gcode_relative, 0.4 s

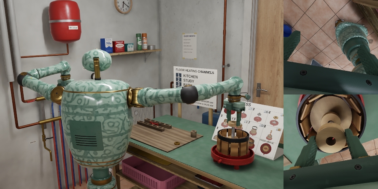R 108 -750 227, 1 -1 -100, -71 -70 0, 53. L 361 376 295, 0 0 -100, 0 -100 0, 110. Base. Camera -1399 -614 714, 95 23 -21, 23 -97 -3

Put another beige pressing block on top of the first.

T1 G91 G1 X0.6 Y-0.4 Z-8.7 A0.0 B0.0 C0.0 S42.7
